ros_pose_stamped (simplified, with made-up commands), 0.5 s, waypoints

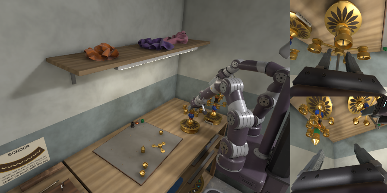R 372 -271 378, 59 -15 -79, 25 97 0, 94. L 446 -109 186, 48 -37 -79, 61 79 0, 45. Base. Camera -61 1011 843, 60 -67 -43, -74 -67 2
right_pose: {position: {x: 0.3720, y: -0.2715, z: 0.3782}, orientation: {x: 0.119, y: 0.939, z: -0.039, w: 0.322}}
right_gripper: {position: 0.0940}
left_pose: {position: {x: 0.4460, y: -0.1091, z: 0.1861}, orientation: {x: 0.305, y: 0.897, z: -0.103, w: 0.304}}
left_gripper: {position: 0.0454}
base: {forward: 0.0000, left: 0.0000, turn_left: 0.000}

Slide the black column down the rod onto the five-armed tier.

right_pose: {position: {x: 0.3712, y: -0.2711, z: 0.3787}, orientation: {x: 0.119, y: 0.939, z: -0.039, w: 0.322}}
left_pose: {position: {x: 0.4341, y: -0.0704, z: 0.2323}, orientation: {x: 0.282, y: 0.903, z: -0.095, w: 0.308}}
